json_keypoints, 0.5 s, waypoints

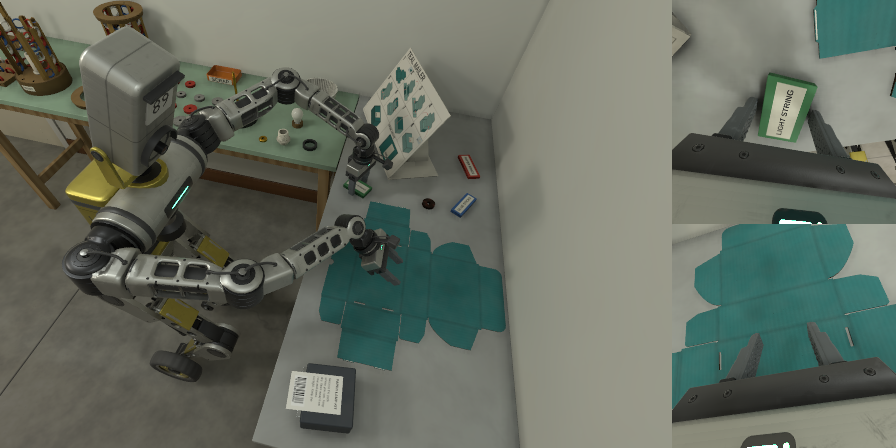R 667 67 56, 70 2 -71, 3 -100 0, 60. L 495 392 16, 0 0 -100, -39 -92 0, 69. Base. Camera 572 -483 907, -10 61 -79, 97 24 7
{"right": {"points": [582.9, 64.0, 140.8, 666.2, 106.7, 55.7, 668.8, 27.0, 55.7]}, "left": {"points": [494.6, 392.3, 136.2, 477.3, 351.0, 16.3, 511.8, 433.0, 16.1]}, "base": [0.0, 0.0, 0.000]}

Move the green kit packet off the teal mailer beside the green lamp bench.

{"right": {"points": [582.9, 63.9, 141.1, 666.1, 106.6, 56.1, 668.8, 26.9, 56.0]}, "left": {"points": [494.2, 391.2, 135.3, 482.3, 362.9, 15.1, 506.7, 420.9, 15.5]}}
